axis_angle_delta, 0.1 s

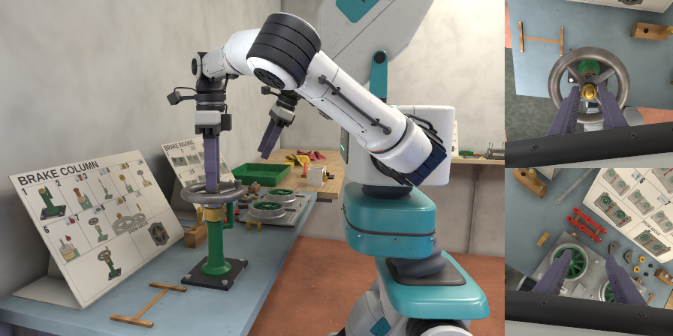R 389 -271 1059, 42 -4 -91, 30 -94 18, 60. L 447 150 1042, 0 0 -100, 12 -99 0, 33. Camera 226 901 1219, 17 -97 -18, -99 -17 -1

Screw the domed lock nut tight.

right position: 0.0 0.0 0.0
left rotation: 0.00 0.00 1.00 28.5
